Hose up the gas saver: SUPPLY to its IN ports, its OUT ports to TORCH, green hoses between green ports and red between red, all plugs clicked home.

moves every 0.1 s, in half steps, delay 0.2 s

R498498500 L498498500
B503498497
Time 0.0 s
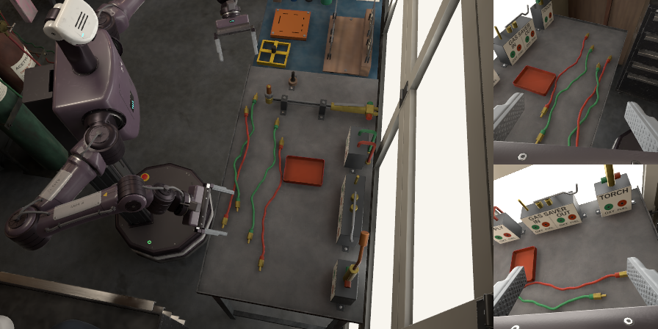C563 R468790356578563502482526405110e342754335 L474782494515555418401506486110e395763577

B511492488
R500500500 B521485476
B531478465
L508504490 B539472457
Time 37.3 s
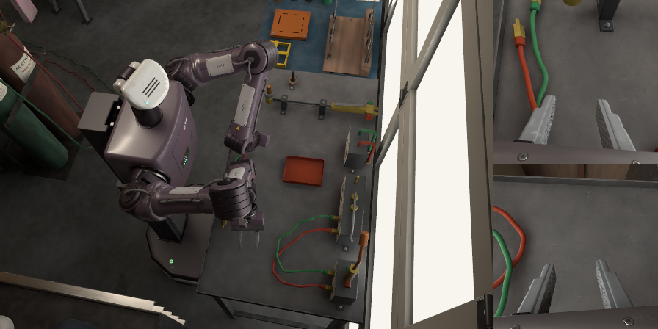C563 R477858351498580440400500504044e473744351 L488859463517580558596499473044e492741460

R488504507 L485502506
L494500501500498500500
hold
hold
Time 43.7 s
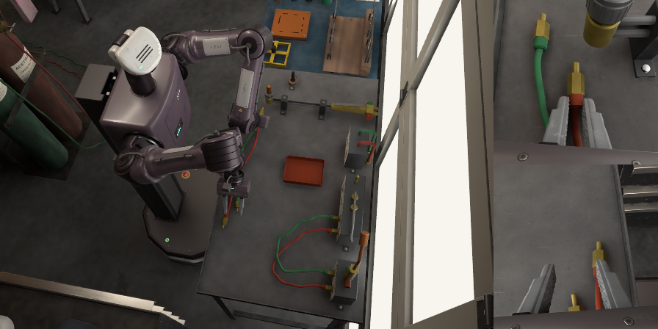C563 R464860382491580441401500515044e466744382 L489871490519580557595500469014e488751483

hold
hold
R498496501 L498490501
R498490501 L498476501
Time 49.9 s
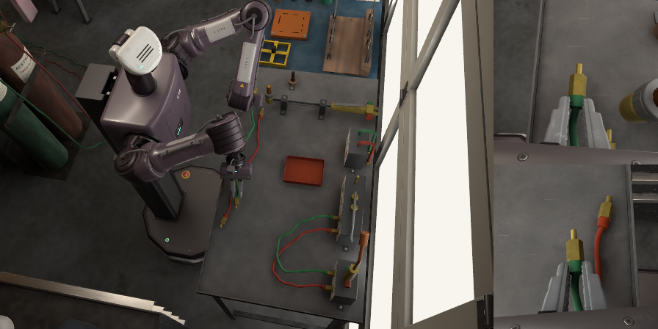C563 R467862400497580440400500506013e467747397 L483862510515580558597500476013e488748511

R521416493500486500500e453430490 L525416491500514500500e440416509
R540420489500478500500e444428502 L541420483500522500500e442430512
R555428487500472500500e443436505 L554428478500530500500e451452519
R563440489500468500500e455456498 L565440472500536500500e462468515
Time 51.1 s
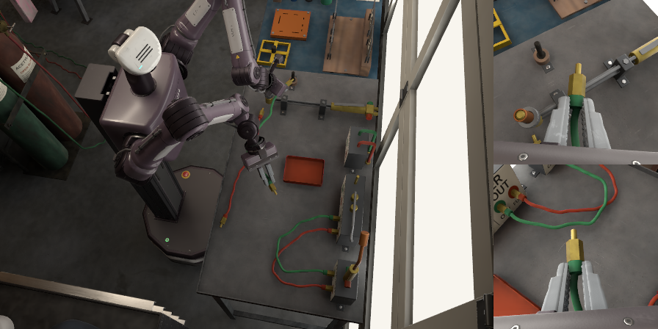C563 R500827396530580448413499450013e446718392 L516827494545580540566500425013e468721518

R569500509502464499500e517518469 L562498444499538498500e534546527
R568502514500464500500e525528458 L561502445499538498500e534552524
R568504514500464500500e531538450 L560506443500538500500e535556521
R568516514500464500500e534548451 L559516441500538500500e539566519
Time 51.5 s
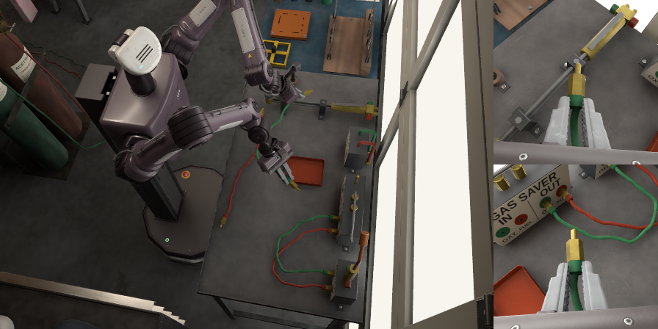C563 R516827398543580458430500428013e450721386 L531827482554580525542500409013e473727521

R566528515502464499500e536556454 L556528440499538498500e538572515
R562540515501464497500e535564457 L551540441499536498500e537572509
R557548516499466498500e535570461 L547546445499534498500e531564498
R550554515500470500500e534574467 L540552449499530498500
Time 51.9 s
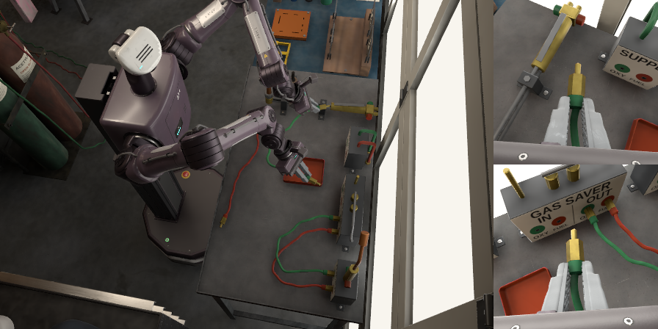C563 R532831402553580471452500412013e457731376 L544831470559580509514500401013e481741526

R541556516502474499500e529576470 L534554455499528498500
R532558512502480499500e525578474 L525560463500524500500e521544481
R524562509500484500500e522570485 L515564470500518500500e521558488
R516562507500488500500e517568490 L510564481500510500500e517554490
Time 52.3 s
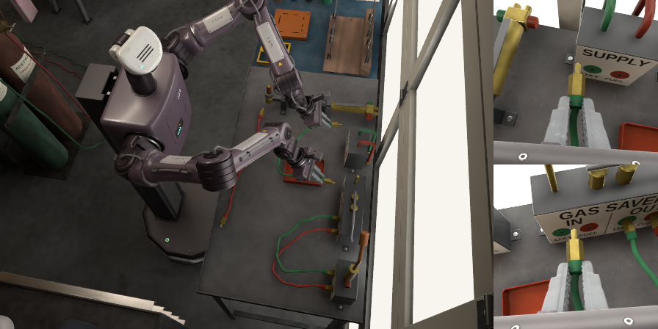C563 R544843405558580484473500404013e464746368 L555843459560580495491500400013e486752524

R507560505e513560495 L506560490500506500500e514542485
R500546500 L499546494e507528489
R498530501 L495530496e506518487
R496514500 L495514499
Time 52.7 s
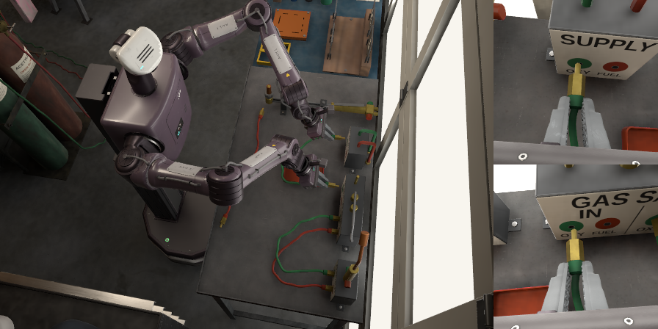C563 R549857407559580489482500402013e467760365 L558857455559580490482501402013e490762522

R496502500
hold
hold
R503498501500498500500 L502496499499502498500
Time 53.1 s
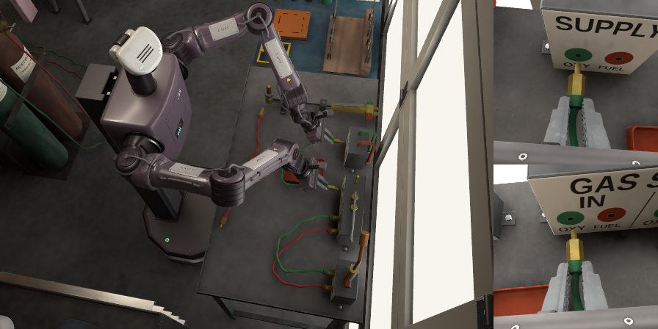C563 R548862407559580489482500402013e468763366 L558862454559580489482500402013e491764520

R510498501501496497500 L506496499e500516507
R512498500 L509498500e500518504
R511498499500500500500 L509500500e500514500
R511498499 L507496496e501512497
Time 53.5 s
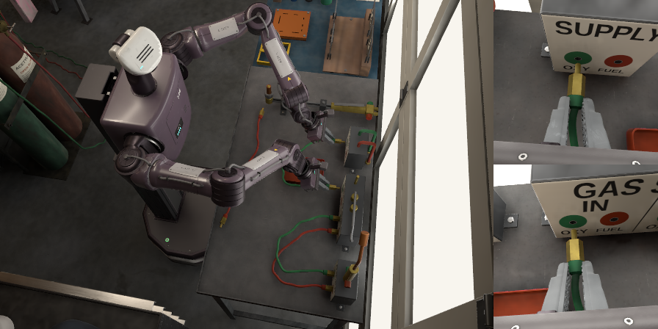C563 R550862407560579490483500401013e468763366 L559862454559580488481500402013e491765522

R510498497 L507496496e501510495
R511496496501500497500 L512498498499500498500e505506488
R514496497e503516501 L514496497
R510496497e503514501 L510496497
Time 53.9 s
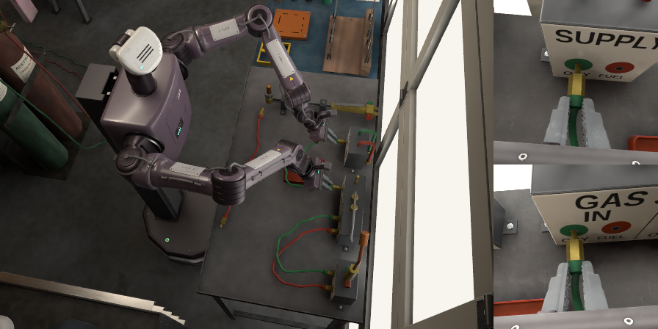C563 R553861406560579490483500401013e469764367 L561862454559580488481500402013e491768522

Re503510501
hold
hold
R515496494500502496500 L514494497500500496500
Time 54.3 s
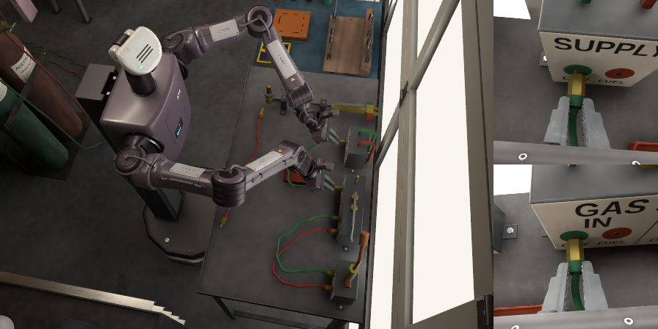C563 R554862406560579490483500401013e469766366 L563862454559580488481500402013e491768520

R527496491499502494500 L528492493499498494500
R535494489499502494500 L537492493498498492500
R539492487501502493500 L542492492498498492500
R541492488 L540490493
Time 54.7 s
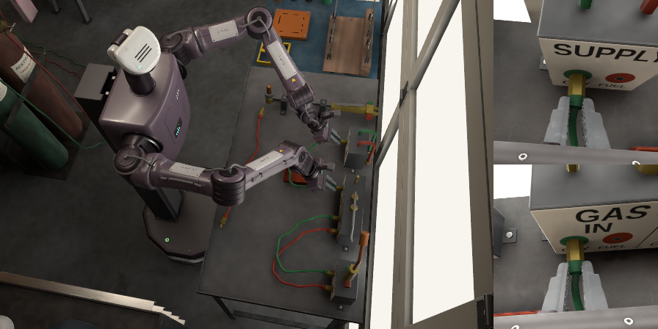C563 R556862406560579489483500401013e469767367 L565862453560579489481500402013e491768519

L540492493
L540492493497498490500
hold
R537492488 L538492494
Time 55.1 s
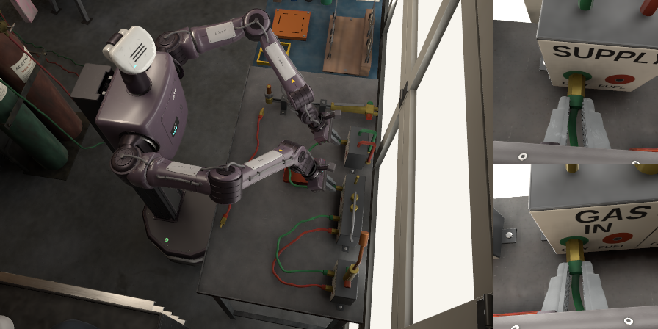C563 R556862406560579489482500402013e469768369 L565862453559580489481500402013e492769517

R529492490499500494500 L529492495496500493500
R519494494500500496500 L519494496498502497500
R508494498501498497500 L506494499499502498500
R496496500500498500500 L497496499500502500500
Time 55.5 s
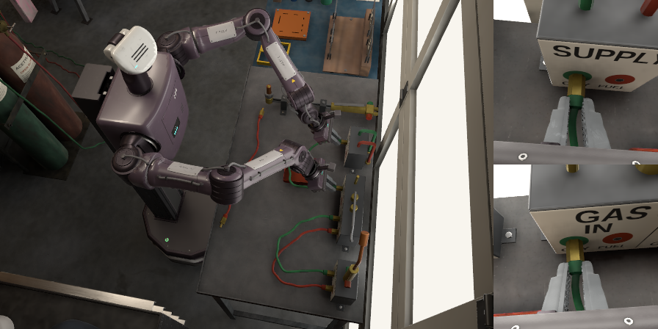C563 R556862406559580489482500402013e470768369 L565862453559580489481500402013e492769518

R492496502 L493496500
R492498502500498500516 L491498500500502500516
R496496500 L496498500
R500496500502500499500 L501496497499500498500
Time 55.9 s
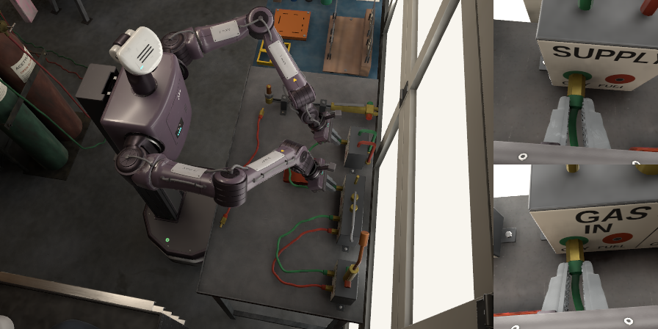C563 R556862406559580489483500401013e469767367 L565862453559580489481500402013e492768520

hold
R500496500
L498498501
hold
